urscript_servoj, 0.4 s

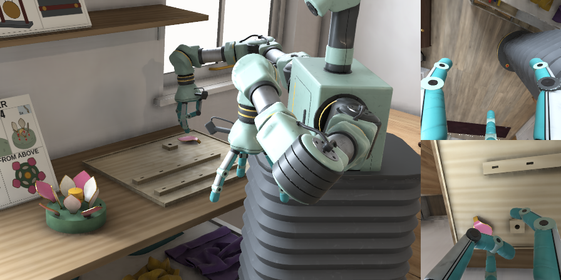R joints 71 87 -84 68 -118 107 121, 300 -673 90, -17 11 -98, 98 10 -16, 66, tips 0 28 103, 41 24 147, -41 24 147. L joints 102 63 -68 144 -107 130 -52, 272 266 289, 0 0 -100, 0 -100 0, 142, tips 0 82 147, 71 -41 147, -71 -41 147. Torso joints 371. Base. Camera 514 1500 862, -12 -93 -35, -99 11 6
servoj([1.2335, 1.5127, -1.4588, 1.1874, -2.0575, 1.8758, 2.1129]) # right
rq_move(137) # right
set_thumb([0.000, 0.028, 0.103]) # right
set_index([0.041, 0.024, 0.147]) # right
set_middle([-0.041, 0.024, 0.147]) # right
servoj([1.7825, 1.1068, -1.1933, 2.5163, -1.8696, 2.2762, -0.9027]) # left
rq_move(0) # left
set_thumb([0.000, 0.082, 0.147]) # left
set_index([0.071, -0.041, 0.147]) # left
set_middle([-0.071, -0.041, 0.147]) # left
set_torso([0.371])
set_base([0.000, 0.000, 0.0000])

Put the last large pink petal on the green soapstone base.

servoj([1.1585, 1.4047, -1.4583, 0.8384, -2.0246, 1.8383, 2.4124]) # right
servoj([1.7828, 1.1084, -1.1931, 2.5171, -1.8691, 2.2764, -0.9037]) # left
set_base([0.000, 0.000, -0.0001])
